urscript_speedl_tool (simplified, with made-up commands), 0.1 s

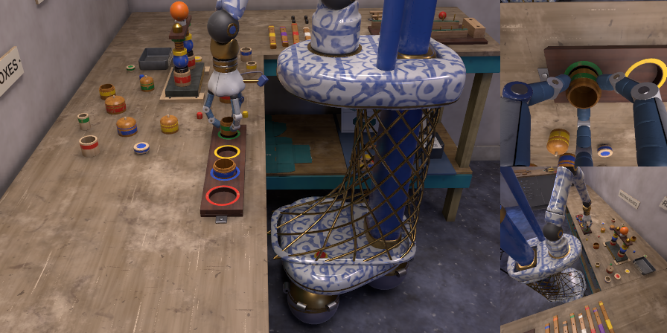R -69 623 1154, 0 100 0, -52 0 -85, 36, tips 0 -26 145, 22 13 146, -23 13 146. Base. Camera 1517, -1 55 83, 100 2 0

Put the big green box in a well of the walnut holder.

speedl(in_tool([0.000, 0.005, 0.037, 0.00, 0.00, 0.00]), a=5)
rq_move(217)
set_thumb([0.000, 0.000, 0.000])
set_index([0.000, 0.000, 0.000])
set_middle([0.000, 0.000, 0.000])
set_base([0.000, 0.000, 0.00])
